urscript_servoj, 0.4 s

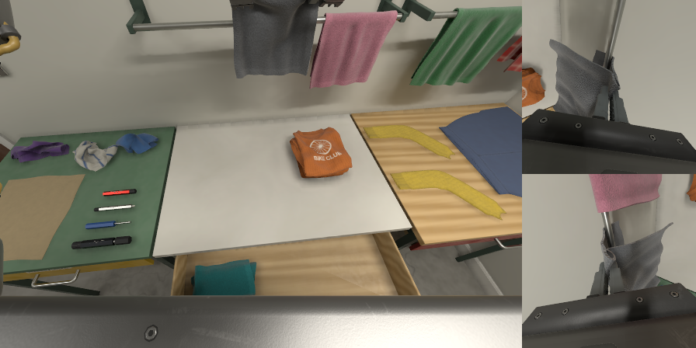R joints 123 18 -109 70 -51 -2 48, 779 -131 1402, 77 20 -60, -60 -7 -79, 5. L joints 125 -1 -113 63 -61 -5 69, 760 41 1404, 80 -2 -60, 60 7 80, 5. Torso joints 870. Base. Head 0 54. Camera 124 0 1556, 58 0 -81, 0 -100 0
servoj([2.1406, 0.3066, -1.9021, 1.2254, -0.8928, -0.0371, 0.8416]) # right
rq_move(243) # right
servoj([2.1899, -0.0098, -1.9654, 1.0952, -1.0728, -0.0941, 1.2113]) # left
rq_move(243) # left
set_torso([0.870])
set_base([0.000, 0.000, 0.0000])
set_head([-0.0005, 0.9499])

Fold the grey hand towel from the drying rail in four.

servoj([2.2344, 0.3760, -1.8443, 1.4195, -1.0302, -0.0267, 0.9508]) # right
rq_move(252) # right
servoj([2.2892, 0.0289, -1.9054, 1.2726, -1.1800, -0.0498, 1.3341]) # left
rq_move(255) # left
set_base([0.000, 0.000, -0.0001])
